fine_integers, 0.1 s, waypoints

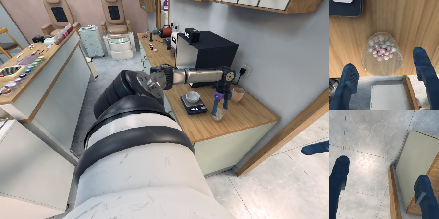R 372 58 356, 0 0 -100, 0 100 0, 100. L 511 489 72, 6 -20 -98, 96 27 0, 85. Camera 63 79 583, 20 69 -70, 96 -27 0
37222,5808,35569,1,31414,13,10000,51125,48903,7241,17970,23597,-1934,8518

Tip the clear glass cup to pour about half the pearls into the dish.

37207,5809,35578,0,31413,11,10000,51029,48473,4069,17935,23626,-1937,8518
